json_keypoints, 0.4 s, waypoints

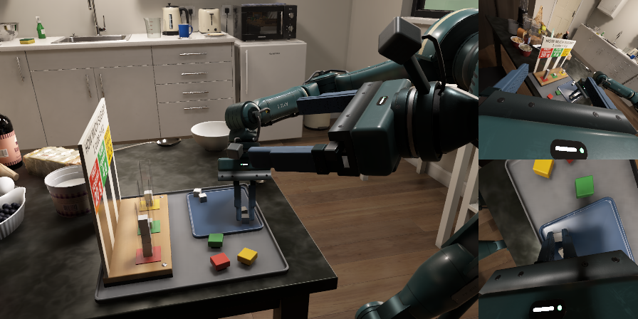R 497 -170 27, 4 42 -91, 100 -9 0, 15. L 481 116 316, 74 -63 -22, -60 -78 20, 110. Base. Camera 572 501 454, -9 -91 -40, -99 10 -2
{"right": {"points": [492.4, -220.4, 135.8, 479.0, -168.6, 26.9, 514.3, -171.7, 26.8]}, "left": {"points": [391.9, 191.8, 343.0, 442.0, 65.6, 329.2, 519.9, 166.4, 303.3]}, "base": [0.0, 0.0, 0.000]}

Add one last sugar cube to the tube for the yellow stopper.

{"right": {"points": [516.1, -228.9, 220.8, 527.2, -176.9, 111.9, 556.1, -193.8, 111.9]}}
